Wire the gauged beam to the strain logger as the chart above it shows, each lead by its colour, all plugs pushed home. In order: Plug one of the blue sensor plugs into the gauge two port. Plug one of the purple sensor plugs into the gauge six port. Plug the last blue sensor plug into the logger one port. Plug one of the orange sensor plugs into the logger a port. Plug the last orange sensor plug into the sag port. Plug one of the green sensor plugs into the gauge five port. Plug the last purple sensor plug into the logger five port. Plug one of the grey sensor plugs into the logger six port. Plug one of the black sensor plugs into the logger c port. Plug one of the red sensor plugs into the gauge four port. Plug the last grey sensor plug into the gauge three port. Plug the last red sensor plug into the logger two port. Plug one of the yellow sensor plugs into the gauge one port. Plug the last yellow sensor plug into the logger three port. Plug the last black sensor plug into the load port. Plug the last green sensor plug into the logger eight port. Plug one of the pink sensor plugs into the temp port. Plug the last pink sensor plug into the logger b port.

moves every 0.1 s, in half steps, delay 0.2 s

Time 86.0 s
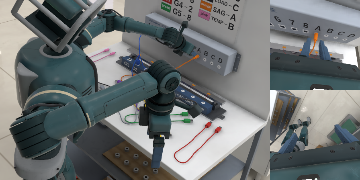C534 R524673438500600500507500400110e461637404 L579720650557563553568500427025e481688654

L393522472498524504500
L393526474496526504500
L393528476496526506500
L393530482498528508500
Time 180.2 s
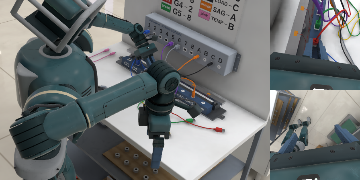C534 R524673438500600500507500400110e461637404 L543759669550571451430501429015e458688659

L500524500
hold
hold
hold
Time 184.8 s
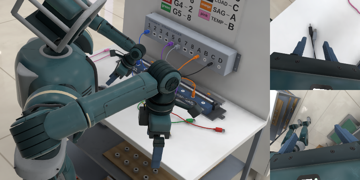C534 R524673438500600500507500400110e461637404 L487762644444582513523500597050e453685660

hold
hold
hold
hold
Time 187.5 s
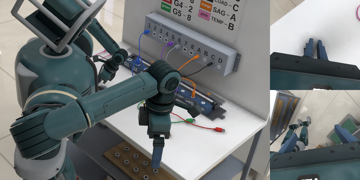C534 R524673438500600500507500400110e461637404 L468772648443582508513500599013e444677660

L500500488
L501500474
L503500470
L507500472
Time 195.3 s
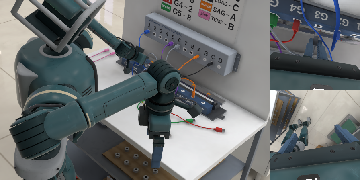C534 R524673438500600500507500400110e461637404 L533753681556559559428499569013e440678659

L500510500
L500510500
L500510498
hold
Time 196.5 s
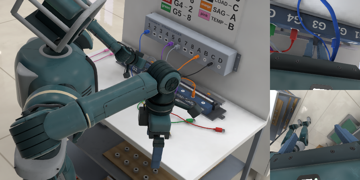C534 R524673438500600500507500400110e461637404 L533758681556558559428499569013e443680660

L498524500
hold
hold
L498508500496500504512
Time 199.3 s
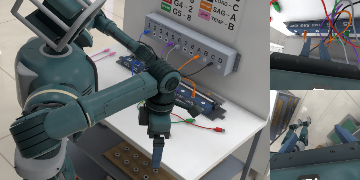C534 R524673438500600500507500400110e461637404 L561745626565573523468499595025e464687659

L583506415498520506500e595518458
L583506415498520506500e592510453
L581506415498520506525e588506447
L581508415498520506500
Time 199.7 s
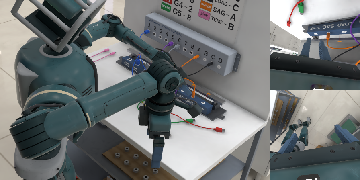C534 R524673438500600500507500400110e461637404 L579746608564576513481499598025e485692651

L581512417498522508500
L581520419498526510500
L575530429500530510500
L556550458500528510500
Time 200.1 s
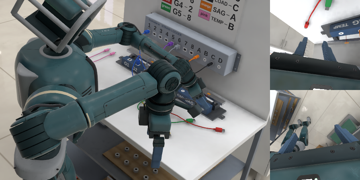C534 R524673438500600500507500400110e461637404 L596748590560580502497500600049e503694638

L534570489500522508500
L518570505500514504500
L512554510
L506530506
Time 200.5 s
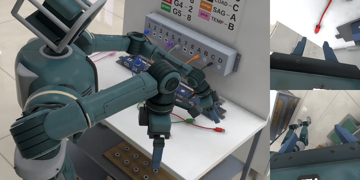C534 R524673438500600500507500400110e461637404 L607760582554584492515500599050e513698626

hold
L500502502
hold
L502502502500500500476
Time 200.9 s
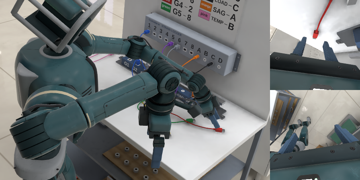C534 R524673438500600500507500400110e461637404 L608765582554584491516500599050e514702623

L512514498
L520528497500500502500
L516534497
L506528500
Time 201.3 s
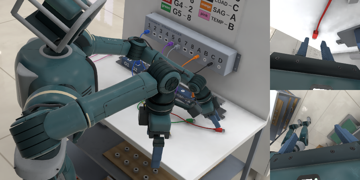C534 R524673438500600500507500400110e461638404 L610767582554584491516500599031e514702622

L500524500
L500518500e502502494
L500514500
L500508502
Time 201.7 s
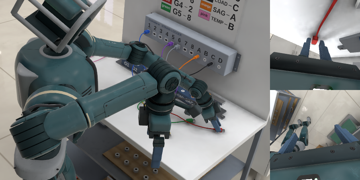C534 R524673438500600500507500400110e461638404 L611773582553584491516500599026e516705618

L500504500
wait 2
L498502500
L496500500500500500474
hold
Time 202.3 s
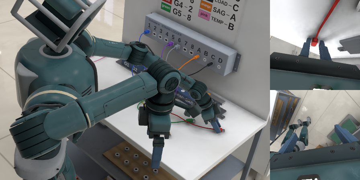C534 R524673438500600500507500400110e461637404 L611774582554584491516500599026e516705618

hold
hold
hold
hold
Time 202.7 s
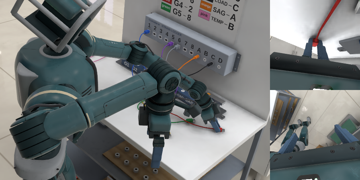C534 R524673438500600500507500400110e461637404 L610774582554584491516500599015e516705618

L500496500
L500480498
L500458500
L492432502
L478416503
L456410506500498500500e476454555
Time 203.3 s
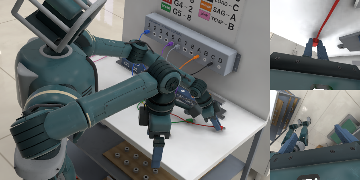C534 R524673438500600500507500400110e461637404 L610770582554584491516500599015e515703620

L436412508500496500500e464454563
L422418513500492502500e456458564
L419424517500488502500e454464558
L415432525500486502500e448470556
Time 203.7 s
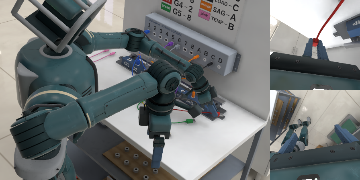C534 R524673438500600500507500400110e461637404 L602751583554584492515500599015e510695631

L413438535500484500500e442474554
L412444547500482500500e434474554
L412450557500480502500e432472551
L414458563500478502500
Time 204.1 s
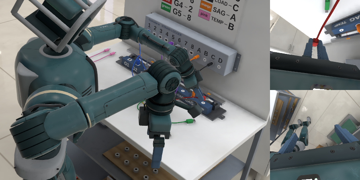C534 R524673438500600500507500400110e461637404 L585736589555584498505500600015e499688643

L414462569500476502500
L415466573500476502500
L417470577500476500500
L421472581500476500500
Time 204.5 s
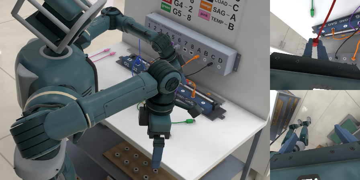C534 R524673438500600500507500400110e461638404 L566726602554584506489499599015e484683653

L423474585500474502500
L427474589498474502500
L433474593500474500500
L440476598500474500500
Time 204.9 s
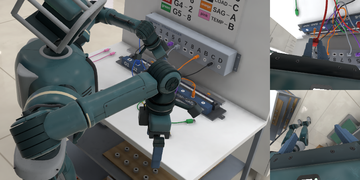C534 R524673438500600500507500400110e461638404 L550720619552584516472500596015e463681659

L446476600500474502500
L454476606500476502500
L462478607500478500500
L472480611500478500500
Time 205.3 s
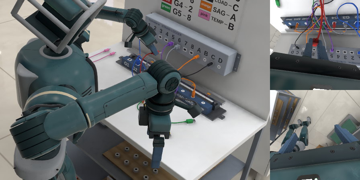C534 R524673438500600500507500400110e461638404 L537714639549584525455500589015e443680660

L478482613502478500500
L486484615502480500500
L492484614500480500500e500504502
L496486614500482500500e512506504
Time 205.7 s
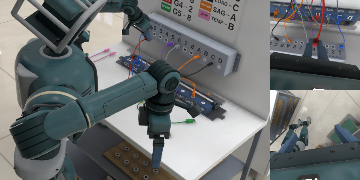C534 R524673438500600500507500400110e461638404 L530710662544584532441500581015e433679658

L500492614500486500500
L504504606502490500500
L511514590502492500500
L518524561
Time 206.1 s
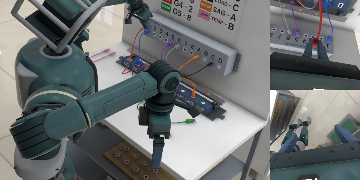C534 R524673438500600500507500400110e461638404 L529707687539584537431500573015e434680658

L521530535
L515522513
hold
hold
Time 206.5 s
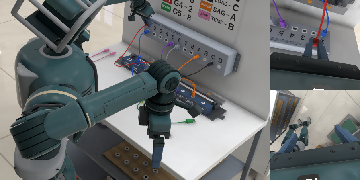C534 R524673438500600500507500400110e461638404 L532712701538584539429500570015e440680659

hold
hold
hold
L502500500
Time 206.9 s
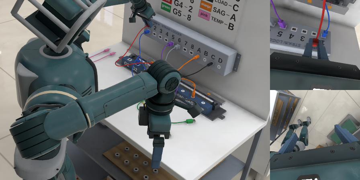C534 R524673438500600500507500400110e461638404 L533713701538584539429500570015e440680659

hold
hold
hold
hold
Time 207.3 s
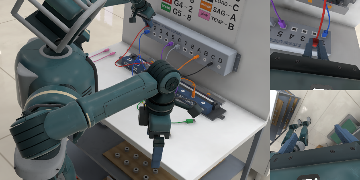C534 R524673438500600500507500400110e461638404 L533713701538584539429500570015e440680659

hold
hold
hold
L500502500
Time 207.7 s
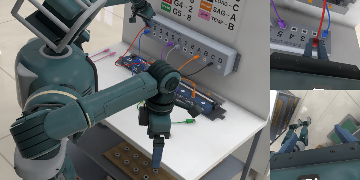C534 R524673438500600500507500400110e461638404 L533713701538584539429500570015e440680659

L500514500
L502528498
L502540498
L502546500
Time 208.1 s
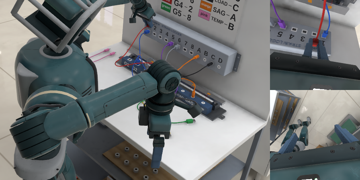C534 R524673438500600500507500400110e461638404 L533714701538584539429500570015e440680659

L502544500
L504540500
L504530500
L502520502
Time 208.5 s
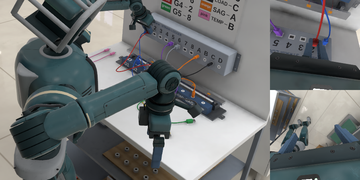C534 R524673438500600500507500400110e461638404 L534723701538584539429500570015e440680659

L504508504
L508502508
L510500510
L508500508
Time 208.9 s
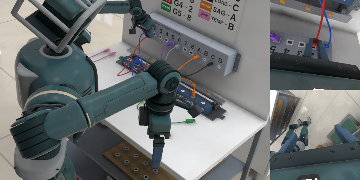C534 R524673438500600500507500400110e461638404 L534728702538584539429500570015e440680659

L506500508
L506498506
L504500504
hold
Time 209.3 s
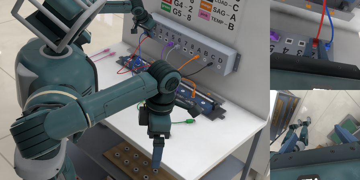C534 R524673438500600500507500400110e461638404 L536728703538584539429500570015e443680660

hold
L506498504
L508498508
L512498512
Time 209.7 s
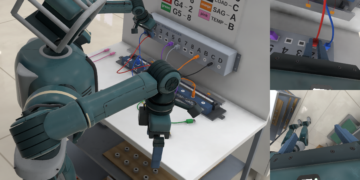C534 R524673438500600500507500400110e461638404 L536728704538584539429500570015e443680660

L512500512
L512500512
L515500515
hold
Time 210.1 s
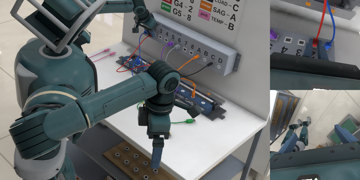C534 R524673438500600500507500400110e461638404 L537728705537585538429500570015e445680660

L510500510
hold
hold
L504500504504500498511
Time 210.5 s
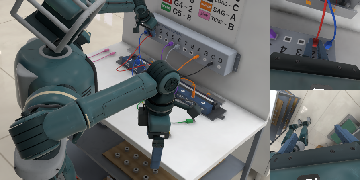C534 R524673438500600500507500400110e461638404 L538728706537585538429500570015e446680660

L500498500
hold
hold
L498500498500500500500
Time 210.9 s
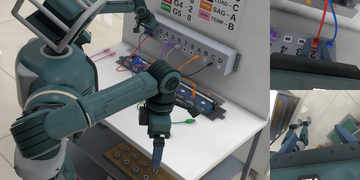C534 R525673439500600500507500400110e461638404 L538728706538584539429499570026e446680660

hold
hold
hold
hold
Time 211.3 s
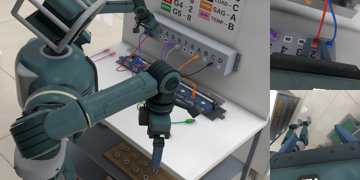C534 R524673438500600500507500400110e461638404 L538728706538584539429499570026e445680660

L492482492
L485464483500502500500
L481448467502510498500
L482446451502522498500
L491458430502536498500e458502494
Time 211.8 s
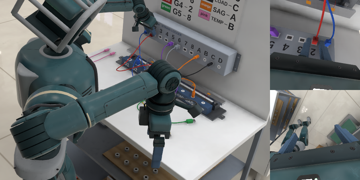C534 R524673438500600500507500400110e461638404 L537724704538584539429499571026e443680660

L505476414502548498500e462506493
L512494403502554496500e468506495
L516502399502554496500e474504495
L518510395502552496500
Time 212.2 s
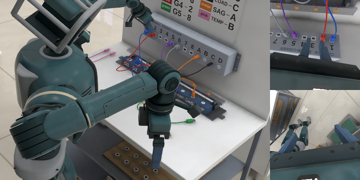C534 R524673438500600500507500400110e461638404 L535715690548582530448499586026e435680658

L518514393502552496500
L518518395500552494500
L520520397500552494500
L520522397500552494500
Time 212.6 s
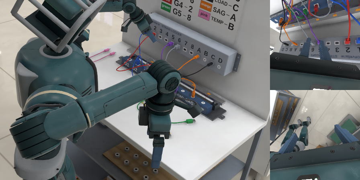C534 R524673438500600500507500400110e461637404 L538717668559580510484499599026e430680657

L522524395500552496500
L522526395498550496500
L522526395498550496500
L520530399498550496500
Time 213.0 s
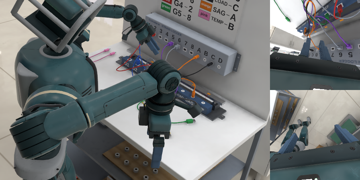C534 R524673438500600500507500400110e461637404 L542721646562578487522499598026e433680658

L520532399498550496524
L522534401496550496500
L522536401496550496500
L521540405496550496500
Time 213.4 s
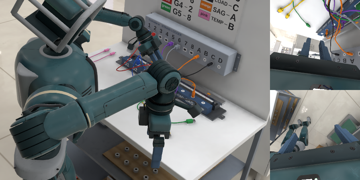C534 R524673438500600500507500400110e461637404 L547727624555575464556499583028e442680660

L519542409496550496500
L519544419496546498500e584510491
L517546429496542498500e582510487
L512542452498532498500
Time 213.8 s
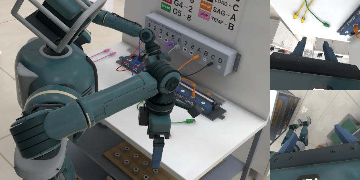C534 R524673438500600500507500400110e461637404 L551736604540572444582500557050e459683660

L505536472500518498500
L502522488500508500500
hold
hold
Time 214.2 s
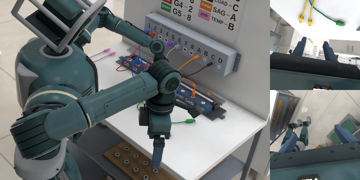C534 R525673438500600500507500400110e461637404 L554745593526571434593500537050e472685657

hold
B497502496
B489508484
B479517468
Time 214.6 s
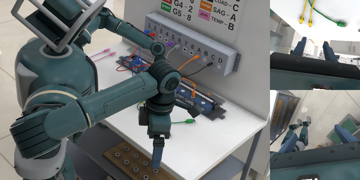C534 R524673438500600500507500400110e461637404 L554746592525571434593500536050e473686657

B470525452
B463531442
B461533438
B462531441
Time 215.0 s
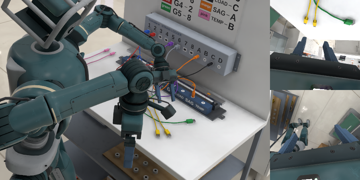C534 R505673437500600500496500400110e443637408 L550746587518571432597500525050e476686660

B467527448
B475520461
B486512477
hold
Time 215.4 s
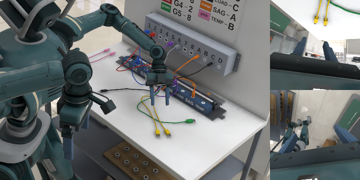C534 R473673441500600500480500402110e406638423 L543746581506571430600500509050e482686664

L504502496500500500500
hold
hold
hold
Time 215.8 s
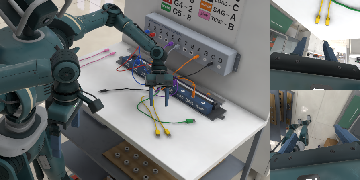C534 R470673441500600500477500403110e398637427 L543746580505571430600500507050e484686666

hold
L500500500
hold
hold
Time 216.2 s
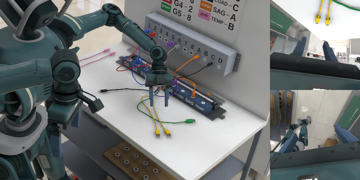C534 R470673441500600500477500403110e399637427 L543746580505571430600500507050e484686665

L500514490
L501532478
L503560468
L503578466
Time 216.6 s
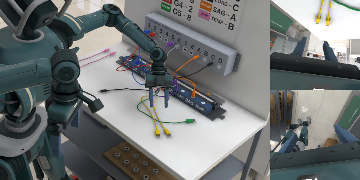C534 R470673441500600500477500403110e399637427 L543748578505571430600500507050e485686665

L503574474
L501554484
L500528492
L500510498
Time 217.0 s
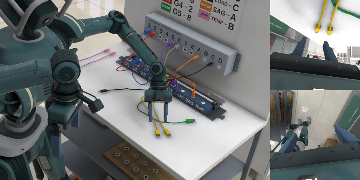C534 R470673441500600500477500403110e399637427 L543762572504571430600500507050e490692660

hold
hold
L504510494498494500476
L506522490498490500500
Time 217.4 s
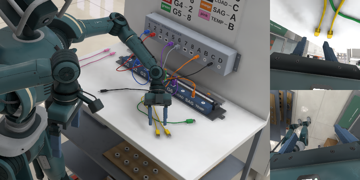C534 R470673441500600500477500403110e399637427 L543764572505571430600500507050e491693659

L504528492500492500500
L502526498e508506492
L502524502e506504494
L502520500
